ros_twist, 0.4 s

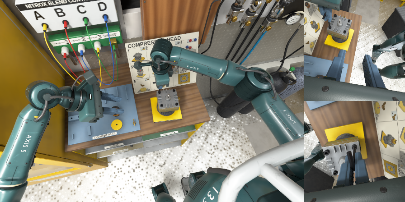R 528 43 201, -1 -1 -100, 100 -10 -1, 5. L 419 220 328, -1 -71 -71, -100 2 -1, 34. Base. Camera 190 168 807, 41 -11 -91, -26 -97 0

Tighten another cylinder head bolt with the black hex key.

right_twist: {linear: {x: 0.003, y: 0.001, z: 0.000}, angular: {x: -0.01, y: 0.00, z: -2.02}}
right_gripper: {position: 0.000}
left_twist: {linear: {x: 0.000, y: 0.000, z: 0.000}, angular: {x: 0.00, y: 0.00, z: 0.00}}
left_gripper: {position: 0.034}
cmd_vel: {linear: {x: 0.000, y: 0.000}, angular: {z: 0.000}}
